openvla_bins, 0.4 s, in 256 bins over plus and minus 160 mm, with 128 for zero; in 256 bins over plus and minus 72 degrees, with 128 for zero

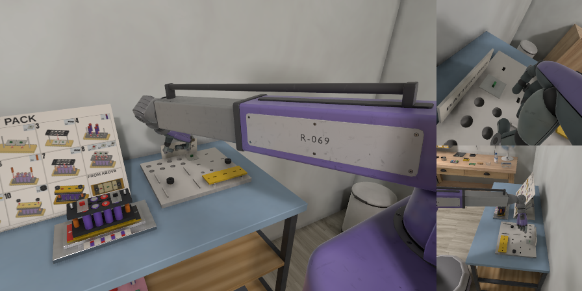R -145 21 960, -11 80 59, 88 -20 44, 23, tips 17 19 106, 16 78 106, 7 36 87, -9 32 79, -18 32 70. Base. Camera 1317, 0 -91 -42

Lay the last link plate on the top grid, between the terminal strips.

149 127 181 128 129 129 63 128 128 128 128 128 128 128 128 128 128 128 128 128 128 128 128 128 128
